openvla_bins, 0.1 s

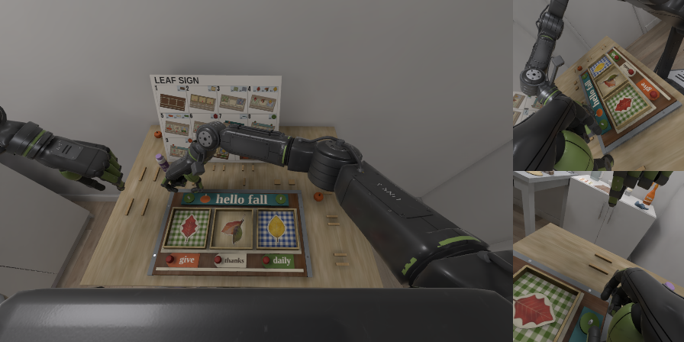R -220 67 602, -3 76 64, -100 -2 -2, 24, tips 16 20 107, 16 74 108, 6 43 74, -10 40 66, -21 39 60. L -352 38 465, 0 56 83, -100 -1 0, 18, tips 15 -23 124, 15 -70 125, 6 -43 74, -10 -40 66, -21 -39 60. Base. Head 0 56. Camera 1405, 0 -56 -83

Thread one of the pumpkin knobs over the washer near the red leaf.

128 128 128 128 128 128 64 128 128 128 128 128 128 128 128 128 128 128 128 128 128 128 128 128 128 128 128 128 48 128 128 128 128 128 128 128 128 128 128 128 128 128 128 128 128 128 128 128 128
